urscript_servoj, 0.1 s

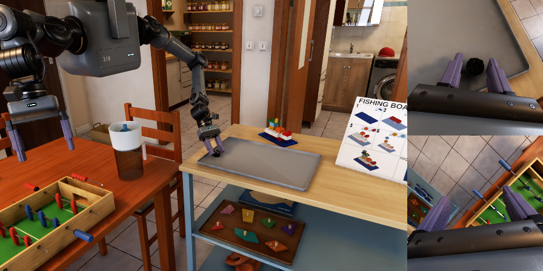R joints 30 115 -38 127 -61 0 -24, 343 -529 309, 28 -13 -95, -62 -78 -8, 94. L joints 30 58 -83 110 5 -30 -121, 435 174 28, 62 -36 -70, -51 -86 0, 45. Torso joints 496. Base. Camera 965 -886 591, -45 81 -38, 88 48 -2
servoj([0.5205, 2.0066, -0.6707, 2.2226, -1.0600, -0.0079, -0.4207]) # right
rq_move(0) # right
servoj([0.5180, 1.0060, -1.4552, 1.9226, 0.0913, -0.5311, -2.1115]) # left
rq_move(134) # left
set_torso([0.496])
set_base([0.000, 0.000, 0.0000])

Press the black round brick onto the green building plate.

servoj([0.5171, 1.0007, -1.4558, 1.9167, 0.0928, -0.5289, -2.1128]) # left
rq_move(243) # left
